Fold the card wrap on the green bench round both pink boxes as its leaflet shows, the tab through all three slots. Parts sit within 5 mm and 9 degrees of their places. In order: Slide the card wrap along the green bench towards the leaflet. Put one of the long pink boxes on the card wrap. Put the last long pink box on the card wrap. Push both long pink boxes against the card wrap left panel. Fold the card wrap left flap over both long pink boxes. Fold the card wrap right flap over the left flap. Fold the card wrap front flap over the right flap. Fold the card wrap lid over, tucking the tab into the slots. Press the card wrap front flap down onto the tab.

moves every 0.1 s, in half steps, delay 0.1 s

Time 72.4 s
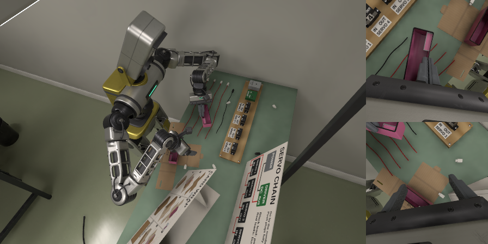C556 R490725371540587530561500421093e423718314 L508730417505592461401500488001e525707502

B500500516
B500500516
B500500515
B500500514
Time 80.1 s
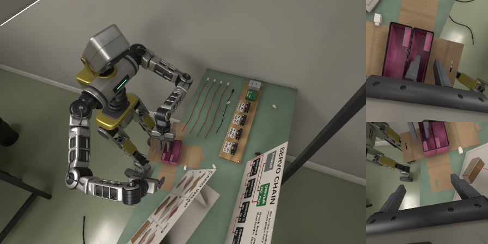C556 R447731336512581558598500480101e375708327 L456750378492592462402500521031e485714465

R501502504 L500496500
R512508524e499494498 L500474500
R527516548502500499500e506498500 L501450507497500500500
R540522568 L510448536494498500500
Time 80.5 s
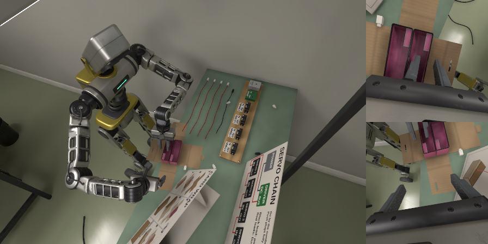C556 R449732339512581558598500480101e375707327 L456746378492592462402500521031e485713465

R549528585502502499500 L520462570491496502500
R554530591502502499500 L528480592487496503500
R553528589504500499500 L529492599487496503500
R542524574 L528502600489496502500
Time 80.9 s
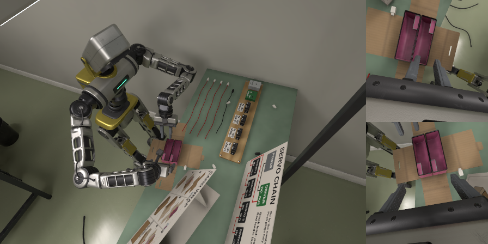C556 R459738357513580559598500479101e381711329 L461739393492589454402501519031e490712479

R531518555 L526510599487496503500
R518510530 L526518599487496503500
L527524596489496502540
L522522578491498502540
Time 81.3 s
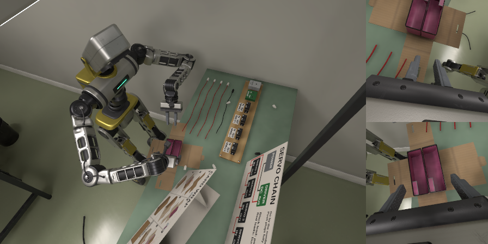C556 R465741367512579560598500480101e388715332 L467741414492583446401501515031e490714507

L517516557493498501540
L510510531496500501536
L503504510498500501500
hold
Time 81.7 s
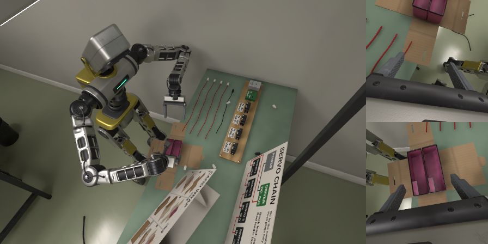C556 R464741367513579560598500479101e388715332 L470744425492581442401500514097e484713527

hold
L500500500
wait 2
R502522511502502499500
R504546523
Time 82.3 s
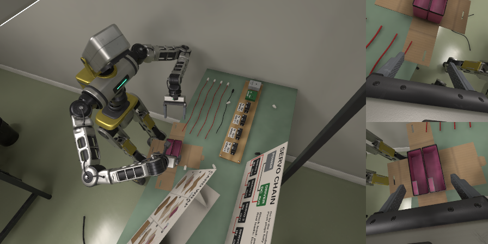C556 R465742367513579560598500479101e388715332 L470744424492581442401500514097e484713527

R503556521
R503550513500498500477
R501534504
R500518503500500500500
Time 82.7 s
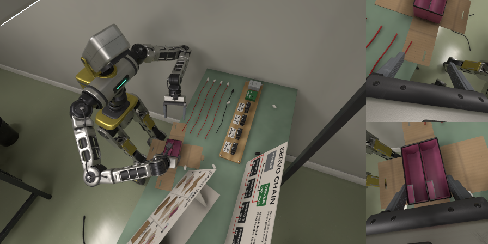C556 R465751370513578561598499479083e387719334 L470744424492581442401500514097e484713527

R498524501
R497530500
R497530500498500501505
hold
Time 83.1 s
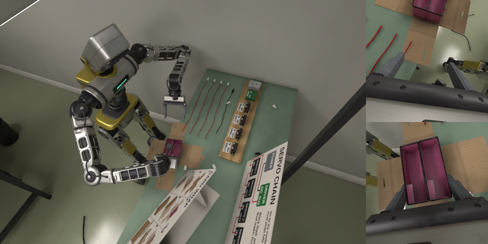C556 R466753370513578561598499480083e387720335 L469744425492581442401500514097e484712527

R495524507
R493524511498498501500
R489524518498496501500
R484524521498492501500
R485524513498492501500
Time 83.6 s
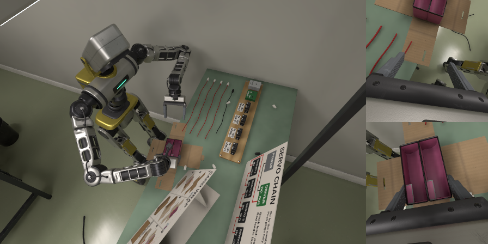C556 R465753372513578561598499481082e387720335 L469744425492581442401500514097e484713527

R483522511498492501500
hold
hold
hold
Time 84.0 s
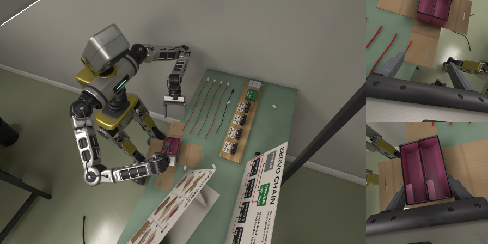C556 R463753373511578562599499485083e386721335 L470744425492581442401500514097e484713527

R497514503498500501500 L501504473503502500500
R500506500500500500500 L500508442504502499500
R501502502 L501512415507504499500
R500498500 L500516405509504498500
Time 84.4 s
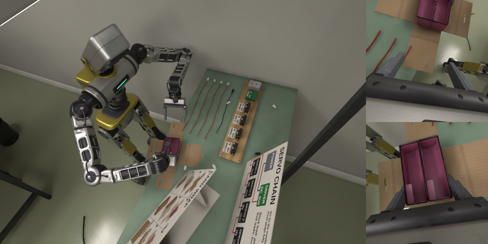C556 R463753374511578562599499485083e386721335 L470745419491582443401500515097e486715520

L499528416509504498500
L499542438507502499500
L498542467504502499500
L501534489
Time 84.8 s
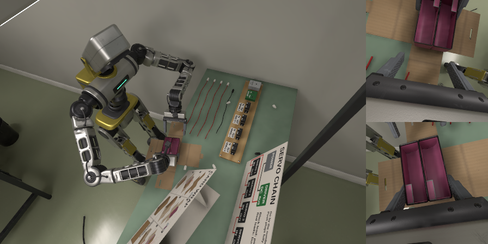C556 R463753373511578562599499485083e386721335 L470751401490585449402500518097e489719499

L500520500
hold
hold
L498502501501500502483
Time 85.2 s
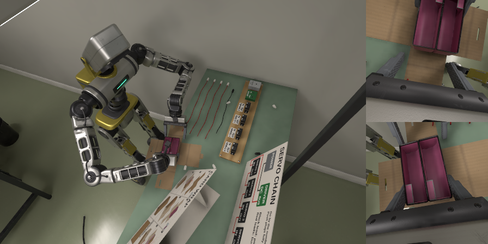C556 R463753374511578562599499485083e386721335 L470755400491586449402501518097e488721498

hold
hold
hold
hold
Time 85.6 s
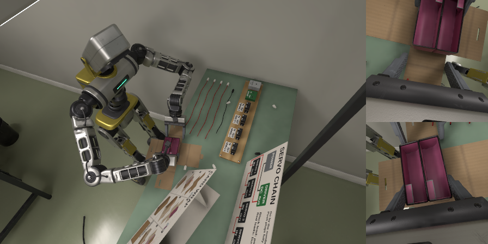C556 R463753374511578562599499485083e386721335 L470755400491586449402501518083e488721498

L498502501500498500500
R498500501 L495500504
R497500503 L492500509501496502500
R497500503502498499500 L491500511
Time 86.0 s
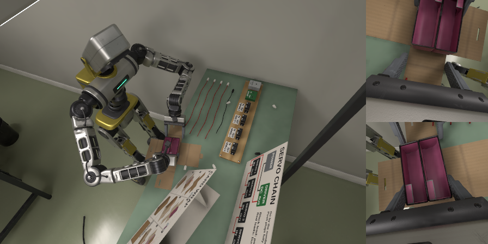C556 R463753374511578562599499485083e386721335 L469755401491586449402500517083e488721498

R497498503 L491500511500496500500
R496500501500498500500 L489500509500496500500
R496500501 L492500506500496500500
L495500504500498500513
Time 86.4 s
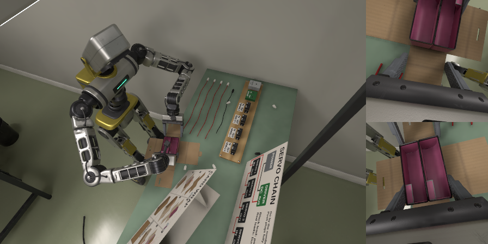C556 R462753374510578562599498486083e386721335 L467755403493586449401500514083e487722499

hold
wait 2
L500498500
L501484504497500500500
L502472511496500501500
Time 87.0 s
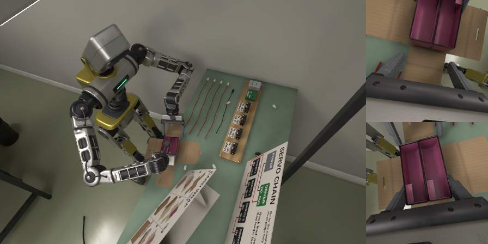C556 R462753374510578562599498486083e386721335 L466755403493586449401500514096e487722500

L504474536493500501500
L508484559493500501500
L510492573491500502500
L511492572491500502500
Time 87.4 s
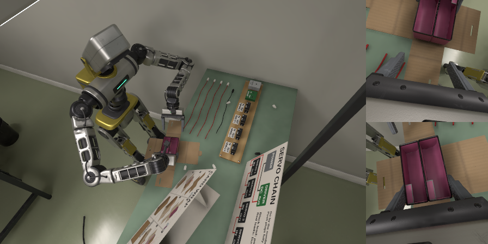C556 R462753374510578562599498486083e386721335 L467750410493583445401500514096e487720509

L508494559493500501500
L505496543494500500500
R500500500 L504498523
L501500507
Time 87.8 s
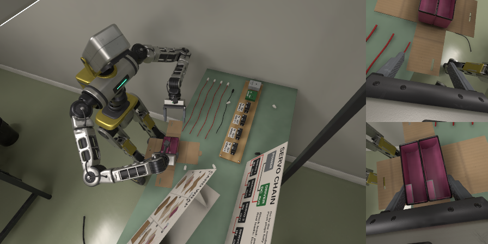C556 R462753374510578562599498486083e386721335 L469749423492580441401501513096e483715526

hold
hold
L502516499498500501500
R502500499500502500500 L503532497497502503500
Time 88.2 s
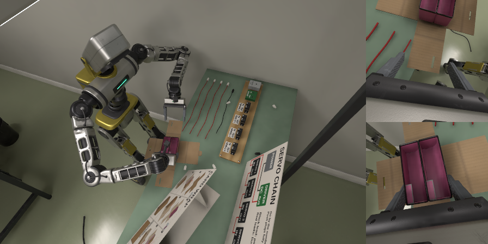C556 R462753374510578562599498486083e386721335 L469749424492580440401501514096e483715528

R502504499 L503534497
R502508499 L502526499
hold
R500506500 L500504500
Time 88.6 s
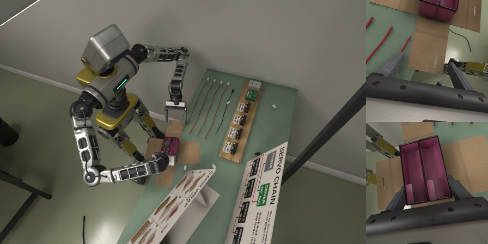C556 R462753374510578562599498485083e386721335 L470754423491579439401500514096e481717528

hold
L500504500501500502485
hold
L497504500500500503500
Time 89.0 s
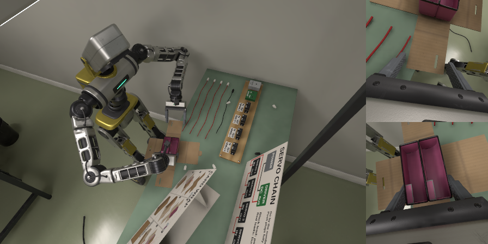C556 R462753374510578562599499485083e386721335 L470755424492579439401501514083e481717529

hold
L499502498
L499492498507500502500
L497480497511500501500
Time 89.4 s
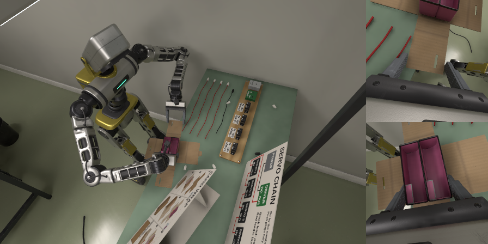C556 R462753374510578562599499485083e386721335 L470755424492578439401501514084e481717529

L498462491517502499500
L497450487523502499500
L496444480524500498500
L498446476526500496500e540468411
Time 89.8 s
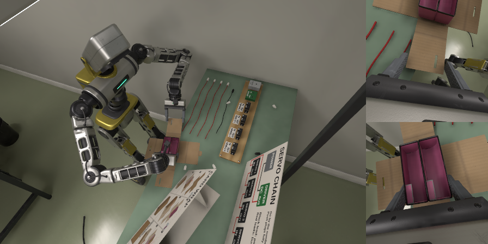C556 R462753374510578562599499485083e386721335 L470748422493586449401500515084e486715520

R503506503500502500500 L504454473523502496500
R506506508500504500500 L510462478519506497500
R510506515502508499500 L520470486514510498500
R514504520502512499500 L529476494511512498500
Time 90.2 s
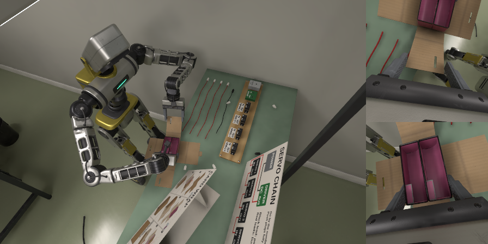C556 R463753374511578562599499484083e386721335 L470738418494593464401500516084e493709503

R518506524500516500500 L536482499509514498500
R521506527500518500500 L541486502506516498500
R521504527502518499500 L541490505506516498500
R518504524500518500500 L541492507504516499500
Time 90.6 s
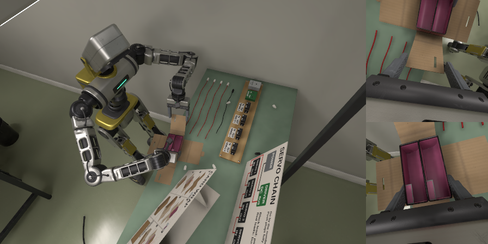C556 R467753379518578560596499473083e386722336 L477734417491596472404499527084e494705500

R517506523500516500500 L535494507503512497500
R514504520500512500500 L526496506503510497500
R509504513500508500500 L520496504502506499500
R505506509500506500500 L513498502499504498500
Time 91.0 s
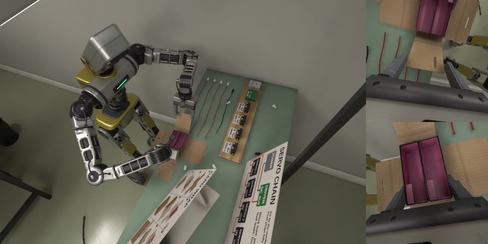C556 R470753383524578558593499463083e387723337 L484733419489597476407499537084e495703500

L507500502
hold
hold
L502500499502500499517
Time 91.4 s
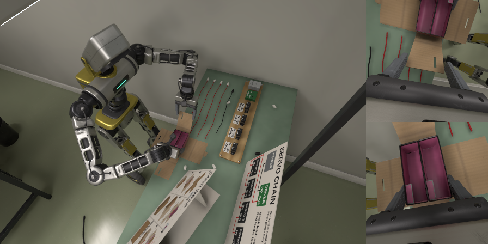C556 R471753384526578557592499460083e388724337 L486733419489596476408499540084e495702501

hold
hold
hold
L504504507494498502500
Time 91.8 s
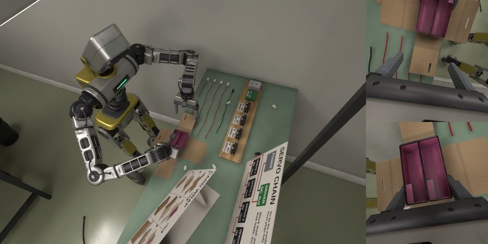C556 R471753384526578557592499460083e388724337 L486733419489597477408499540101e495702500

L510508521487500506500
R498502501 L516514537478500508500
R498498501 L521520546471500512500
R499496498 L527528553466500516500
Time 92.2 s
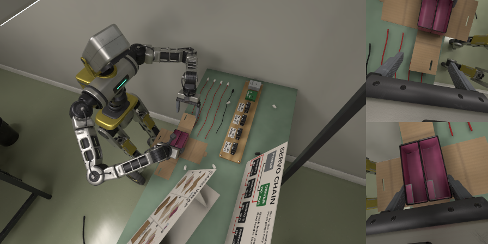C556 R471753384526578557592499460083e388724337 L488734423486594468408500539101e493705509

R499496496 L535538559466500516500
R498498494 L537540555469500513460
L531536545475500511460
R499502498 L519524528484500506460
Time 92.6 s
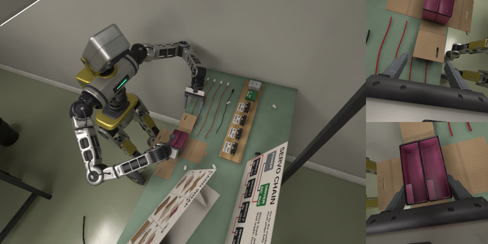C556 R471752384526578557592499460083e387723337 L495742436476580445408500540067e483708531

R500506500 L509512513493500504460
R500508500 L503502503498500501460
R500510500 L500500500500500500469
R500512500
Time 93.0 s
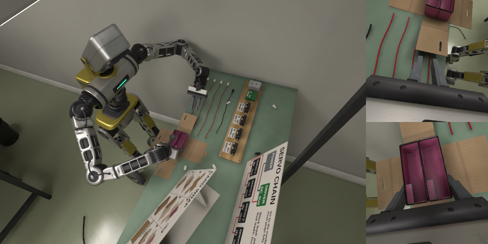C556 R470753383526578557592499460083e387723337 L497744439474576441408500540021e480709536

hold
hold
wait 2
L505526496498500501500
L508548491497500503500
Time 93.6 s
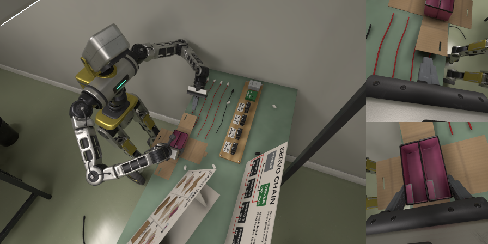C556 R470753383526578558592499460083e387723337 L497745439474576440408500540000e480709536

L500548476497500503500
L492528462496500501500
L485496455
L481468450500500500500
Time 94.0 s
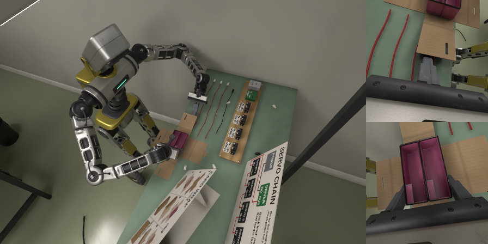C556 R470753383526578558592499460083e387723337 L496753433473574438408499540000e480713533

L475458440
L471466432
L468482425
L466500424
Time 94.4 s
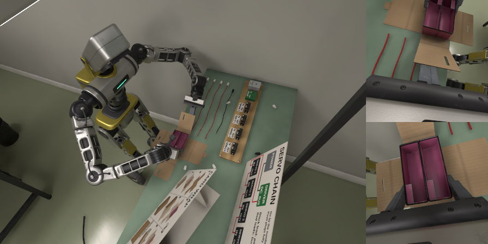C556 R470753383526577558592499460083e387723337 L491745420473574439408500540000e485715524

L471508432
L476510441
L482502455
L487494466
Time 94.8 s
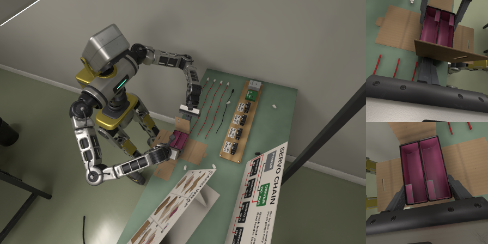C556 R470753383526577558592499460083e387723337 L485747406473574439408499540000e487718511

L490490477
L493492482
L493492482
L493492482497500503500
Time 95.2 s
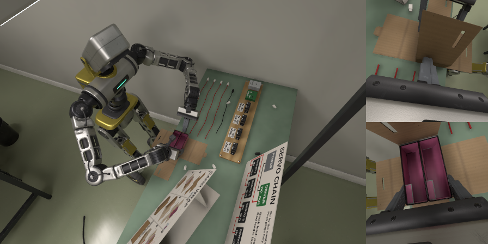C556 R470753383526578558592499460083e387723337 L483745401473574439408500540000e488719506

L494494484494500502500
L495498485493500504500
L495502485490500503500
L494508484488500505500
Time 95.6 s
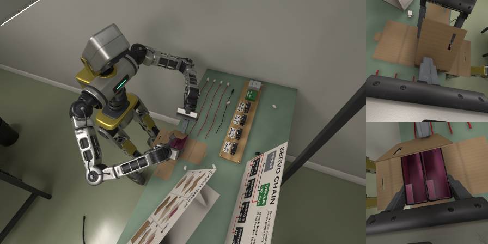C556 R470753383526578557592499460083e387723337 L482743399472571436408500540000e488719504

L495514488
R501512507499500498518 L498516494
R500506506 L499516498
R500494500
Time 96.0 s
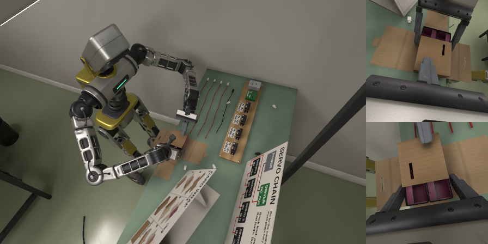C556 R470754383526578557592499460101e387724337 L481744396471567432408500540000e487721504

R495476485
R489462472500500503500
R480454452
R473456434497502503500
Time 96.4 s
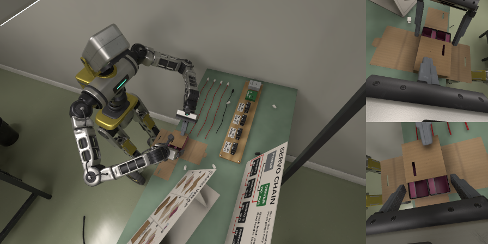C556 R468748380525578557592499460101e386722335 L481744396471567432408500540000e487722504

R465474419
R464492412498500501500
R462506409497498503500
R463506413
